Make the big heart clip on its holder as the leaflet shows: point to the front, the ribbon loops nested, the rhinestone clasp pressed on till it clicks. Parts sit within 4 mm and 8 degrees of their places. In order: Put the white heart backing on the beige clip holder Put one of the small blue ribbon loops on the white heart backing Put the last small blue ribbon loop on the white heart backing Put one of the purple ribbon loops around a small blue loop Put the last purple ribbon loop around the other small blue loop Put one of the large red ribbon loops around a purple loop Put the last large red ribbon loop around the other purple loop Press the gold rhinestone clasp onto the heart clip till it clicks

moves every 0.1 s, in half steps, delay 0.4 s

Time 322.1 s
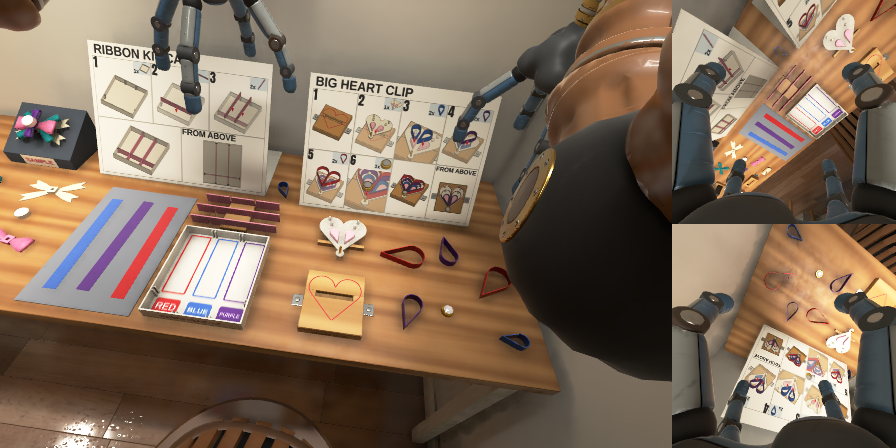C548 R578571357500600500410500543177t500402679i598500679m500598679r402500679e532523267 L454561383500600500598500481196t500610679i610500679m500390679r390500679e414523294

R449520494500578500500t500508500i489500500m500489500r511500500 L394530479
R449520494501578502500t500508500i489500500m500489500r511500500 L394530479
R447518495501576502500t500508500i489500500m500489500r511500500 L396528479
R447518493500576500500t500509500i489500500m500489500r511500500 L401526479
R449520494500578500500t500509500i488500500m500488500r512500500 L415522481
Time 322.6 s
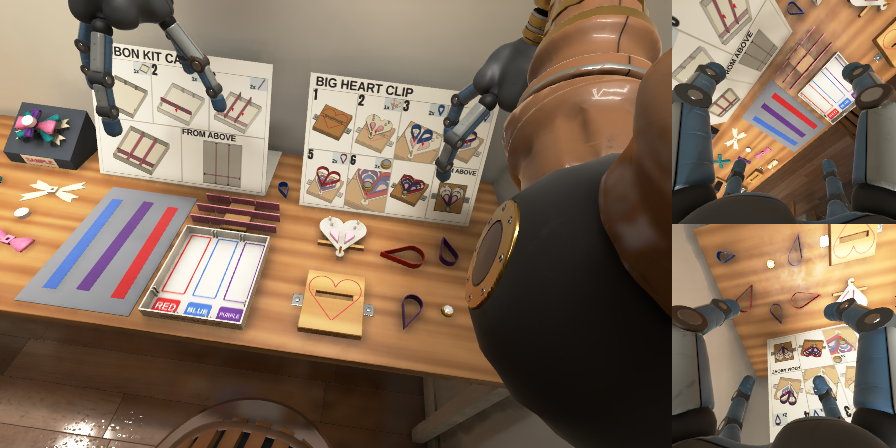C548 R564576356501600500462501593151t500411679i582500679m500582679r418500679e526525261 L425570378501600500598499481196t500610679i610500679m500390679r390500679e405525280

R451520493501578502500t500509500i488500500m500488500r512500500 L439516486
R449520494501576502500t500509500i488500500m500488500r512500500 L467508491
R449518494502576499500t500511500i487500500m500487500r512500500 L489504496
R451518493502578499500t500512500i487500500m500487500r513500500 L499500498
R450520492501578502500t500512500i487500500m500487500r513500500
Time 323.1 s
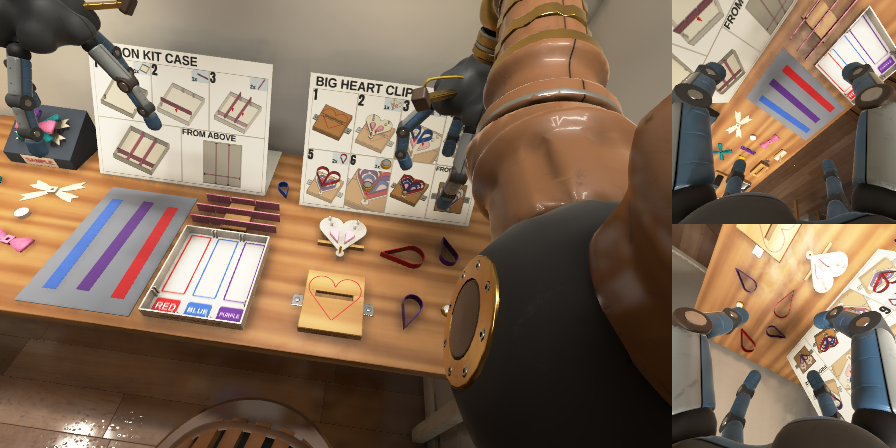C548 R550582355500600499535500593121t500425679i566500679m500566679r434500679e523525256 L399577373501600500598499481196t500610679i610500679m500390679r390500679e400526271

R451520493501578502500t500513500i487500500m500487500r513500500
R449518494501576502500t500513500i487500500m500487500r513500500
R449518494500576500500t500513499i487500499m500487499r513500499
R448520492500578500500t500513499i487500499m500487499r513500499
R449520494502578499500t500513500i487500500m500487500r513500500
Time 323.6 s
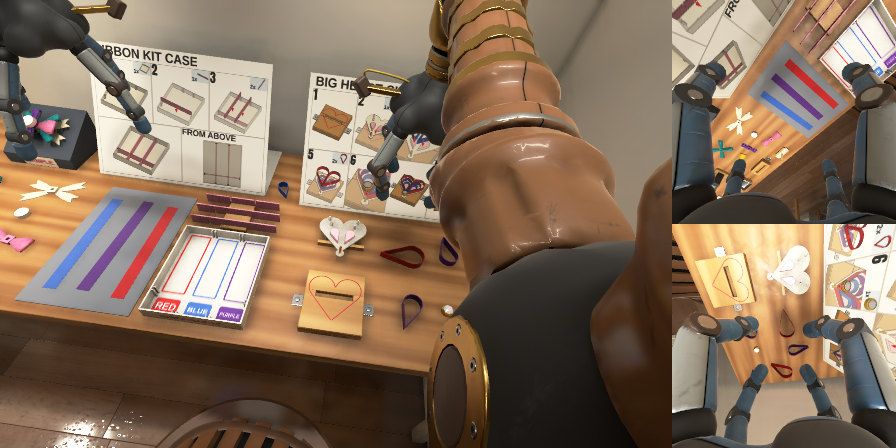C548 R536588354500600500589500545086t500442679i547500679m500547679r452500679e521526251 L397578372500600500598500481196t500610679i610500679m500390679r390500679e400526270

R449518494503578501500t500511500i488500500m500488500r512500500
R451518493501576502500t500511500i495500500m500495500r505500500
R451518493501576502500t500512500i495500499m500495499r506500499
R458514495500564500500t500512500
R472510495500546500500t500502498i491500497m500491497r508500497
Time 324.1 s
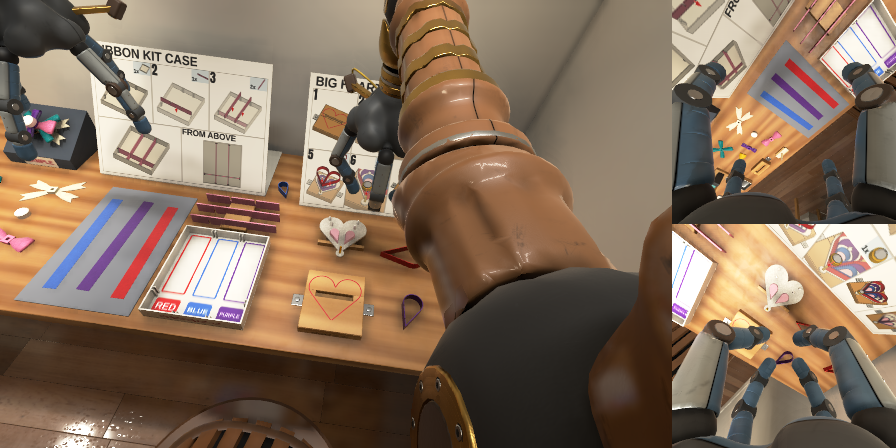C548 R522594353501600500596499472047t500462679i529500679m500529679r471500679e519526249 L397578372500600500598500481196t500610679i610500679m500390679r390500679e400526270

R483506497503526501500t500510494i479500490m500479490r520500490
R495502498503510501500t500503499i497500499m500497499r503500499
Rt500512496i490500494m500490494r511500494
Rt500517492i483501487m500482487r518501487
Rt500497503i509500504m500508504r492500504
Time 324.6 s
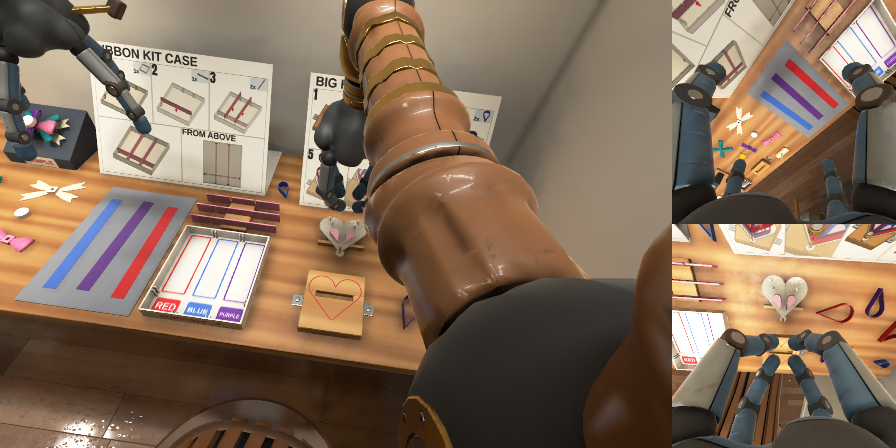C548 R511598352500600499565499424025t500475678i520500678m500520678r480500677e518526248 L397578372500600500598500481196t500610679i610500679m500390679r390500679e400526270

Rm500511506
R500498496
Ri506501503 L500498496
hold
hold
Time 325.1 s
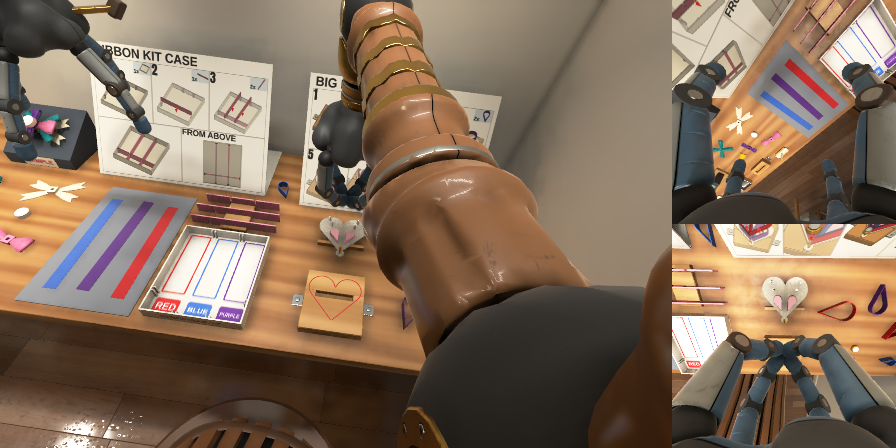C548 R511598352500600500564500423009t500484676i513499674m500513674r488499674e518526247 L397578372500600500598500481196t500610679i610500679m500390679r390500679e400526270

hold
R501500497
R501508497e500510504 L502508499e499510503
R501524497e500524504 L501522497e499526503
R501538497e500538504 L501538497e501538502
R501548497500500500500e500542504 L501548497e500542500
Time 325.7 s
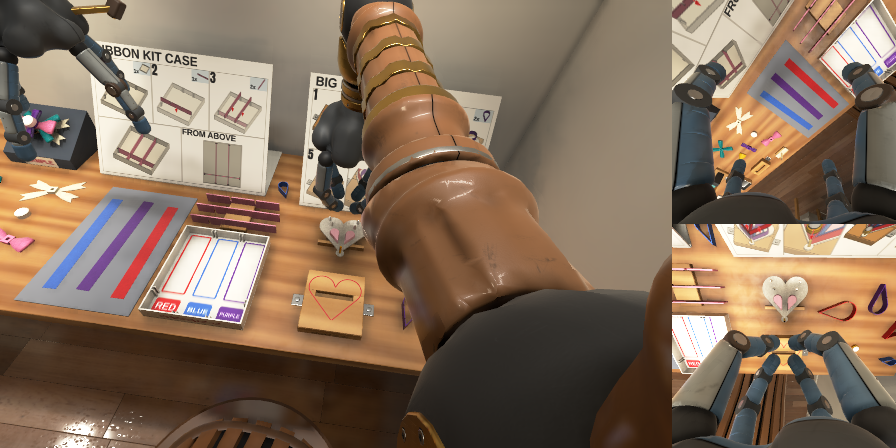C548 R511598352500600500564500423023t500478679i522500679m500521679r479499678e518526247 L397578372500600500598500481196t500610679i610500679m500390679r390500679e400526270

R501550497e500542504 L499550498e500542500
R499542498e502540504 L501542497e501540502
R499538498e502540504 L501538497e501540502
R501538497e502540504 L501538497e501540502
R501538497e500540504 L501538497e501540502
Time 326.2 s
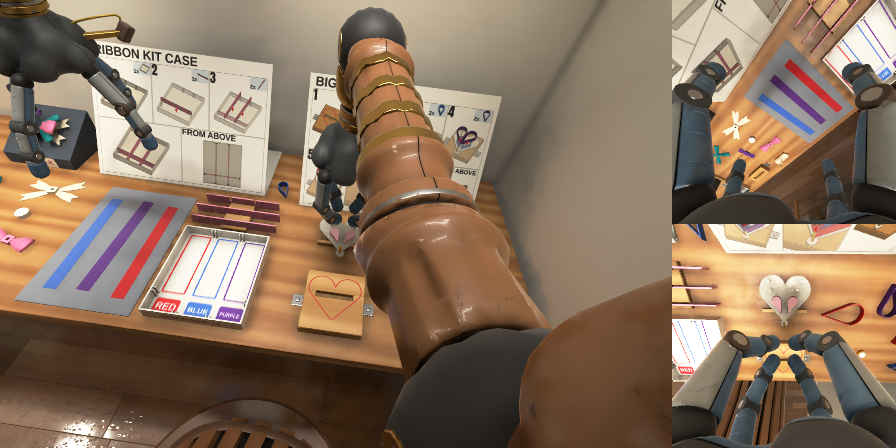C548 R511608351500600500564500423023t500478679i522500679m500521679r479499678e517533247 L397587372500600500598500481196t500610679i610500679m500390679r390500679e400533269

R499538498e500540504 L499536498e501540502
R502534499e500540504 L499532498e502540504
R502522499e502538504 L501520497e502538504
L501506497
hold
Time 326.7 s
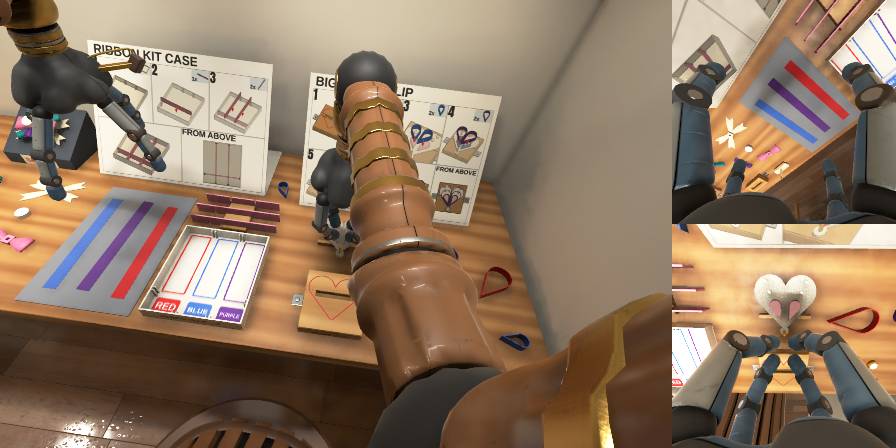C548 R511619351500600500564500423023t500478679i522500679m500521679r479499678e518544247 L397599372500600500598500481196t500610679i610500679m500390679r390500679e400544269

hold
hold
hold
R501514497
R503526497
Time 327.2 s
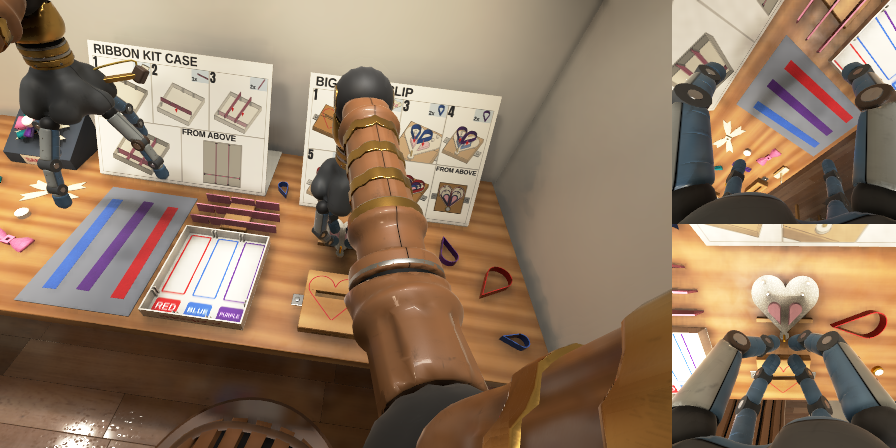C548 R511623351500600500564500423023t500478679i522500679m500521679r479499678e518551247 L397602372500600500598500481196t500610679i610500679m500390679r390500679e400551270

R503532497
R501534497
R501530497
R501524497
R502514499
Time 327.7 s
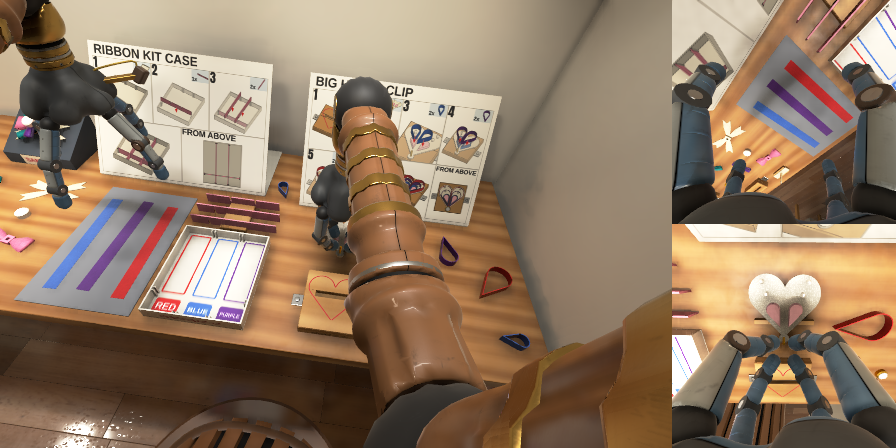C548 R511627351500600500564500423023t500478679i522500679m500521679r479499678e518551247 L397603372500600500598500481196t500610679i610500679m500390679r390500679e400551270

hold
hold
hold
Rt500503500i498500500m500498500r502501500
Rt500505500i495500500m500495500r504501500
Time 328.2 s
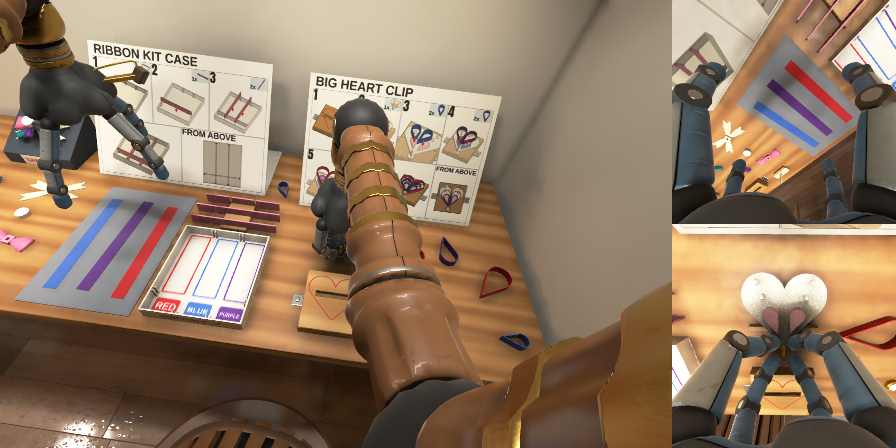C548 R512633351500600500564500423023t500478679i522500679m500521679r479499678e518551248 L397603372500600500598500481196t500610679i610500679m500390679r390500679e400551270

Rt500505500
Rt500505500i495500500m500495500r505500500
Rt500505500i495500500m500495500r505500500
Rt500505500i495500500m500495500r505500500
Rt500506500i495500500m500495500r505500500
Rt500506500i494500500m500494500r505500500
Rt500506500i494500500m500494500r505500500
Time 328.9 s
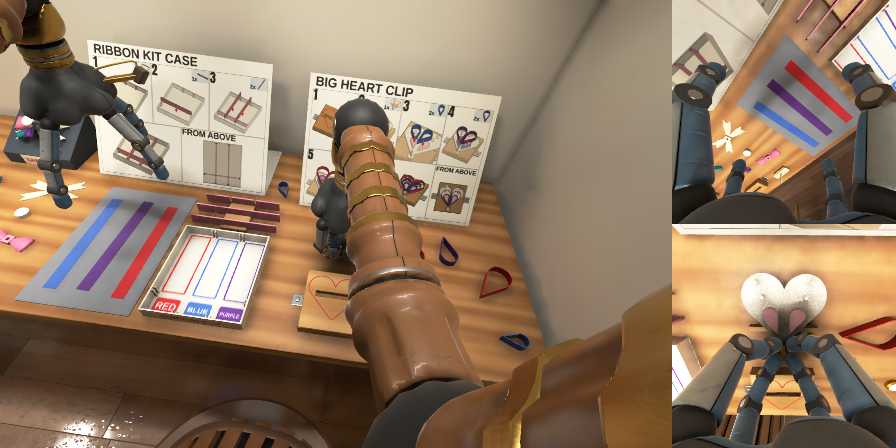C548 R512633351500600500564500423014t500484679i517500679m500517679r483500679e518551248 L397603372500600500598500481196t500610679i610500679m500390679r390500679e400551270

Rt500505499i493500499m500493499r507500499
Rt500507496i492499495m500492495r508499495
Rt500514491i481499487m500481487r517499488
Rt500519487i474500481m500473480r525500481
Rt500516490i480500487m500478485r520500487
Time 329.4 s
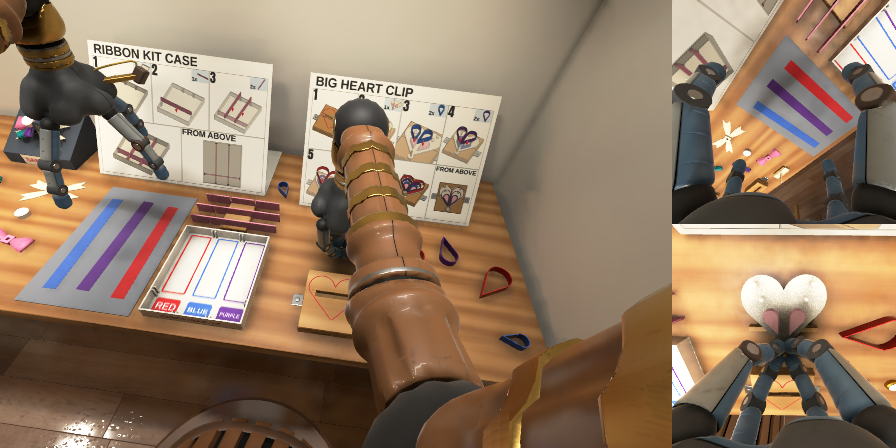C548 R512633351500600500564500423003t500489681i513501681m500512681r487501680e518551248 L397603372500600500598500481196t500610679i610500679m500390679r390500679e400551270

R499496498
R499484498t500515491
R500470496
R501464487
R498466472
